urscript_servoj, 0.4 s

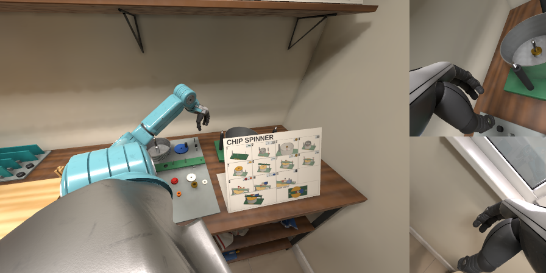R joints 24 78 4 129 65 -92 49, 411 -402 283, 0 0 -100, 97 -26 0, 60, tips 15 9 125, 24 84 126, 6 84 125. L joints -2 58 34 106 47 -85 22, 403 585 188, 1 0 -100, -87 -49 -1, 41, tips 15 -19 124, 24 -75 125, 6 -74 125. Torso joints 358. Base. Head 58 38. Camera 97 74 577, 42 67 -61, 85 -53 0
servoj([0.4229, 1.3561, 0.0613, 2.2472, 1.1391, -1.6083, 0.8601]) # right
rq_move(96) # right
set_thumb([0.015, 0.009, 0.125]) # right
set_index([0.024, 0.084, 0.126]) # right
set_middle([0.006, 0.084, 0.125]) # right
servoj([-0.0403, 1.0059, 0.5947, 1.8420, 0.8155, -1.4808, 0.3859]) # left
rq_move(146) # left
set_thumb([0.015, -0.019, 0.124]) # left
set_index([0.024, -0.075, 0.125]) # left
set_middle([0.006, -0.074, 0.125]) # left
set_torso([0.358])
set_base([0.000, 0.000, 0.0000])
set_head([1.0126, 0.6564])

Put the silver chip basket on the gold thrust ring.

servoj([0.4262, 1.3569, 0.0574, 2.2479, 1.1382, -1.6092, 0.8610]) # right
servoj([-0.2563, 0.8333, 0.9487, 1.9265, 0.7340, -1.5663, 0.3311]) # left
rq_move(143) # left
set_thumb([0.015, -0.018, 0.124]) # left
set_index([0.024, -0.076, 0.126]) # left
set_middle([0.006, -0.075, 0.125]) # left
set_head([1.0104, 0.6564])
